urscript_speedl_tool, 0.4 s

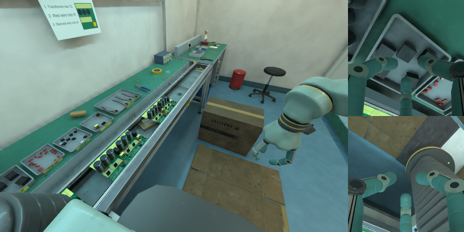R 320 398 257, 1 100 1, -34 1 -94, 35, tips 0 -25 147, 22 13 146, -22 13 146. L -720 526 222, 0 100 0, -66 0 75, 33, tips 0 28 145, 19 -11 145, -20 -12 145. Base. Head 22 42. Camera 675, 1 65 76, 100 -1 0

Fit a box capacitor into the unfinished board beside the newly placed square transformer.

speedl(in_tool([0.000, 0.000, 0.000, 0.00, 0.00, 0.00]), a=5) # right
rq_move(193) # right
set_thumb([0.000, 0.000, 0.000]) # right
set_index([0.000, 0.000, 0.000]) # right
set_middle([0.000, 0.000, 0.000]) # right
speedl(in_tool([-0.006, 0.004, 0.021, 0.00, 0.00, 0.17]), a=5) # left
rq_move(179) # left
set_thumb([0.000, 0.025, 0.008]) # left
set_index([0.039, -0.022, 0.016]) # left
set_middle([-0.037, -0.022, 0.015]) # left
set_base([0.000, 0.000, 0.000])
set_head([0.00, 0.00])
